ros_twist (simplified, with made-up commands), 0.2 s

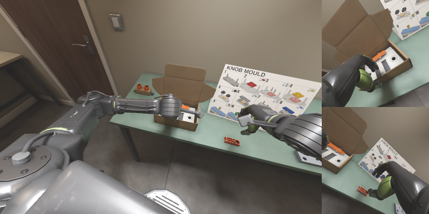R 450 -149 1041, 18 3 -98, 97 14 19, 44, tips 15 17 125, 24 76 126, 7 76 126, -10 41 66, -22 39 59. L 470 115 934, 7 2 -100, -99 -14 -7, 34, tips 15 -23 124, 24 -71 125, 6 -71 125, -10 -40 66, -22 -39 59. Base. Head 24 48. Camera 95 31 1422, 61 27 -75, 41 -91 0

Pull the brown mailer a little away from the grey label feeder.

right_twist: {linear: {x: 0.000, y: 0.000, z: 0.000}, angular: {x: 0.00, y: 0.00, z: 0.00}}
right_gripper: {position: 0.044}
right_thumb: {thumb_x: 0.000, thumb_y: 0.000, thumb_z: 0.000}
right_index: {index_x: 0.000, index_y: 0.000, index_z: 0.000}
right_middle: {middle_x: 0.000, middle_y: 0.000, middle_z: 0.000}
right_ring: {ring_x: 0.000, ring_y: 0.000, ring_z: 0.000}
right_little: {little_x: 0.000, little_y: 0.000, little_z: 0.000}
left_twist: {linear: {x: 0.011, y: -0.004, z: -0.090}, angular: {x: 0.01, y: -0.02, z: 0.00}}
left_gripper: {position: 0.034}
left_thumb: {thumb_x: 0.000, thumb_y: 0.000, thumb_z: 0.000}
left_index: {index_x: 0.000, index_y: 0.000, index_z: 0.000}
left_middle: {middle_x: 0.000, middle_y: 0.000, middle_z: 0.000}
left_ring: {ring_x: 0.000, ring_y: 0.000, ring_z: 0.000}
left_little: {little_x: 0.000, little_y: 0.000, little_z: 0.000}
cmd_vel: {linear: {x: 0.000, y: 0.000}, angular: {z: 0.00}}
head: {pan: 0.00, tilt: 0.00}
